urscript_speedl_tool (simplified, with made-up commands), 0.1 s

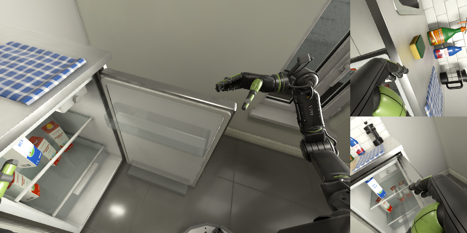R 216 346 409, -74 44 -50, -57 -2 82, 96, tips 15 -12 123, 21 106 124, 4 106 125, -13 107 122, -28 104 102. L -301 299 98, -32 -12 94, 88 -40 25, 96, tips 15 12 123, 21 -106 124, 4 -106 125, -13 -107 122, -28 -104 102. Camera 1359, 6 75 66, 100 -8 0

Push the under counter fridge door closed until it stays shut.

right: speedl(in_tool([-0.178, 0.086, -0.126, 0.27, -0.50, -0.16]), a=5)
right: rq_move(0)
right: set_thumb([0.000, 0.000, 0.000])
right: set_index([0.000, 0.000, 0.000])
right: set_middle([0.000, 0.000, 0.000])
right: set_ring([0.000, 0.000, 0.000])
right: set_little([0.000, 0.000, 0.000])
left: speedl(in_tool([0.000, 0.000, 0.000, 0.00, 0.00, 0.00]), a=5)
left: rq_move(0)
left: set_thumb([0.000, 0.000, 0.000])
left: set_index([0.000, 0.000, 0.000])
left: set_middle([0.000, 0.000, 0.000])
left: set_ring([0.000, 0.000, 0.000])
left: set_little([0.000, 0.000, 0.000])
